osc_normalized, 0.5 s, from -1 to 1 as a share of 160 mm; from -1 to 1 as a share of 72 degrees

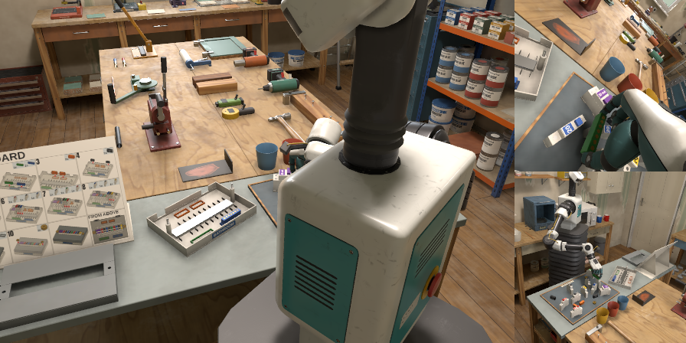R 418 -484 116, 0 -1 -100, 88 -47 0, 43, tips 16 7 125, 14 85 125, 6 45 63, -10 42 56, -22 42 51. Base. Camera -192 393 812, 56 -63 -53, -75 -66 -1

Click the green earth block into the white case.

[0.248, 0.499, -0.020, 0.003, 0.002, 0.468, 0.41, 0.000, 0.000, 0.000, 0.000, 0.000, 0.000, 0.000, 0.000, 0.000, 0.000, 0.000, 0.000, 0.000, 0.000, 0.000, 0.000, 0.000, 0.000]
